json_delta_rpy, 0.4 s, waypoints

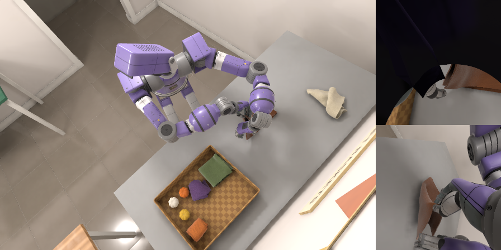R 420 264 146, 39 13 -91, -46 89 -7, 1, tips 20 43 122, 21 60 125, 4 58 124, -13 55 122. L 503 233 112, 16 18 -97, 63 74 24, 46, tips 15 -16 124, 21 -77 125, 4 -77 125, -13 -78 122. Base. Camera 902 -69 1311, -46 3 -89, 43 88 -19

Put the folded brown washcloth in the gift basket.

{"right": {"position": {"x": 0.0, "y": -0.1, "z": 0.1}, "grip": 0.00, "thumb": {"thumb_x": -1.8, "thumb_y": 12.8, "thumb_z": -5.3}, "index": {"index_x": -1.3, "index_y": -12.3, "index_z": -4.3}, "middle": {"middle_x": 0.3, "middle_y": -3.0, "middle_z": -1.5}, "ring": {"ring_x": 0.0, "ring_y": 0.3, "ring_z": -0.3}}, "left": {"position": {"x": -7.6, "y": 12.9, "z": -25.4}, "rotation": {"roll": -0.1, "pitch": 0.1, "yaw": 0.0}, "grip": 0.47, "thumb": {"thumb_x": 0.2, "thumb_y": -0.3, "thumb_z": 0.0}, "index": {"index_x": 0.0, "index_y": 0.6, "index_z": 0.0}, "middle": {"middle_x": 0.0, "middle_y": 0.6, "middle_z": -0.1}}, "base": {"forward": 0.0, "left": -0.1, "turn_left": 0.0}}
